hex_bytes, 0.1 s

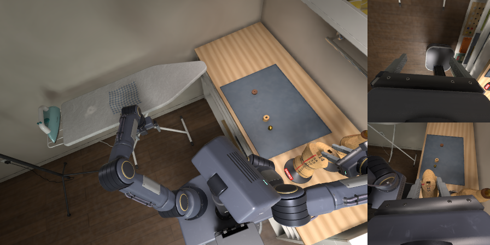R 400 826 257, -34 69 64, 86 -6 51, 40. L -374 959 451, 0 100 0, 94 0 33, 110. Base. Camera 1260, -17 87 46, 98 19 0

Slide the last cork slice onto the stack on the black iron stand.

7148387847BB835887A95800800800800800800000800800800
